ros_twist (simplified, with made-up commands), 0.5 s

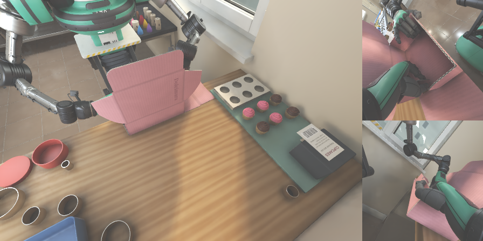R 356 -50 869, 2 59 -81, 2 81 59, 0, tips 53 80 75, 19 33 109, 5 32 100, -9 29 103, -40 123 85. L 435 125 876, 16 19 -97, -2 98 19, 28, tips 18 -40 124, 21 -54 127, 5 -114 123, -11 -45 119, -27 -48 109. Base. Camera 864 -83 1397, -51 29 -81, 50 87 0

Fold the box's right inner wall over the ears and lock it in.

right_twist: {linear: {x: 0.000, y: 0.000, z: 0.000}, angular: {x: 0.00, y: 0.00, z: 0.00}}
right_gripper: {position: 0.000}
right_thumb: {thumb_x: 0.000, thumb_y: 0.000, thumb_z: 0.000}
right_index: {index_x: 0.000, index_y: -0.007, index_z: -0.016}
right_middle: {middle_x: 0.002, middle_y: -0.008, middle_z: -0.011}
right_ring: {ring_x: 0.001, ring_y: 0.000, ring_z: -0.005}
right_little: {little_x: 0.000, little_y: 0.000, little_z: 0.000}
left_twist: {linear: {x: 0.000, y: 0.000, z: 0.000}, angular: {x: 0.00, y: 0.00, z: 0.00}}
left_gripper: {position: 0.014}
left_thumb: {thumb_x: 0.000, thumb_y: 0.000, thumb_z: 0.000}
left_index: {index_x: 0.000, index_y: 0.000, index_z: 0.000}
left_middle: {middle_x: 0.023, middle_y: 0.008, middle_z: 0.005}
left_ring: {ring_x: 0.000, ring_y: 0.000, ring_z: 0.000}
left_little: {little_x: 0.000, little_y: 0.000, little_z: 0.000}
cmd_vel: {linear: {x: 0.000, y: 0.000}, angular: {z: 0.000}}
